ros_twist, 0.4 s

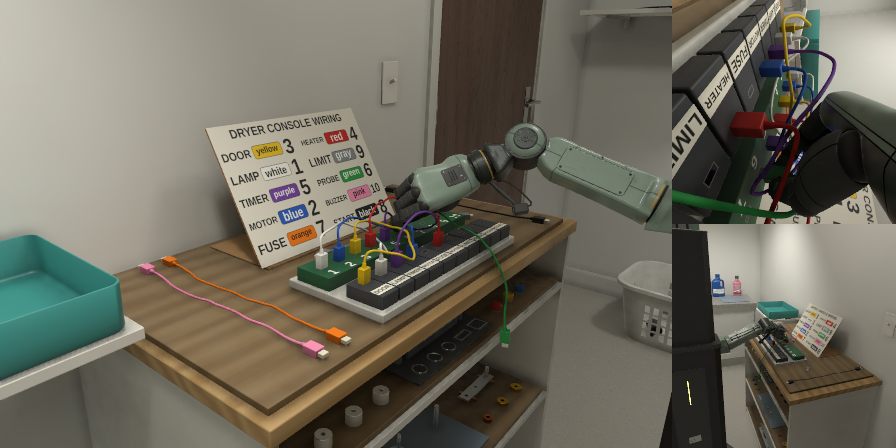R 229 -601 935, -7 -76 -64, 98 -18 12, 2, tips 18 42 148, 21 72 150, 9 54 75, -13 52 67. Base. Camera 1099 -77 1267, -74 -59 -32, -62 79 0

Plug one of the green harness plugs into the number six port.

twist: {linear: {x: -0.004, y: -0.001, z: -0.014}, angular: {x: -0.02, y: -0.10, z: -0.05}}
gripper: {position: 0.000}
thumb: {thumb_x: 0.000, thumb_y: 0.000, thumb_z: 0.000}
index: {index_x: 0.000, index_y: 0.000, index_z: 0.000}
middle: {middle_x: 0.000, middle_y: 0.000, middle_z: 0.000}
ring: {ring_x: 0.000, ring_y: 0.000, ring_z: 0.000}
cmd_vel: {linear: {x: 0.000, y: 0.000}, angular: {z: 0.000}}
